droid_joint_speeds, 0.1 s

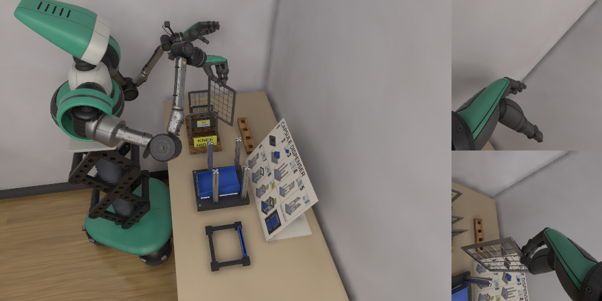R joints 80 31 -39 109 52 -101 2, 516 -114 448, 38 -26 -89, 72 68 10, 0, tips 15 40 123, 24 51 126, 6 52 125, -10 42 56, -22 42 51. L joints 12 14 12 132 12 -41 82, 537 278 436, 84 -54 3, -51 -81 -28, 96, tips 15 12 123, 21 -106 124, 4 -106 125, -13 -107 122, -28 -104 102. Torso joints 317. Base. Camera 332 -1114 1209, 14 65 -75, 98 -18 3

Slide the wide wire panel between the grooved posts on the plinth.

[0.06, 0.19, 0.01, -0.18, -0.27, -0.15, 0.21, 1.00, 0.000, 0.000, 0.000, 0.000, 0.000, 0.000, 0.000, 0.000, 0.000, 0.000, 0.000, 0.000, 0.000, 0.000, 0.000, 0.00, 0.00, 0.00, 0.00, 0.00, 0.00, 0.00, 0.00, 0.000, 0.000, 0.000, 0.000, 0.000, 0.000, 0.000, 0.000, 0.000, 0.000, 0.000, 0.000, 0.000, 0.000, 0.000, 0.000, 0.000, 0.000, 0.00]
